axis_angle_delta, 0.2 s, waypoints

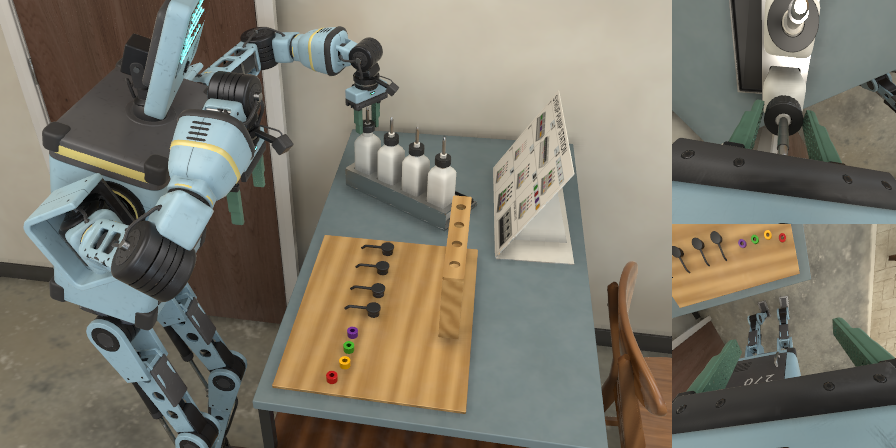R 318 -181 433, 0 0 -100, 0 -100 0, 110. L 394 533 196, 1 0 -100, -62 -79 0, 47. Base. Camera 741 -1183 1172, -20 77 -60, 97 23 -4

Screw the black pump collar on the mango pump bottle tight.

right position: 0.0 0.0 0.0; rotation: 0.66 -0.67 0.34 0.1
left position: 0.1 0.0 0.0; rotation: -0.54 0.20 -0.81 0.3; gripper: 3.1
base: 0.0 0.0 0.0
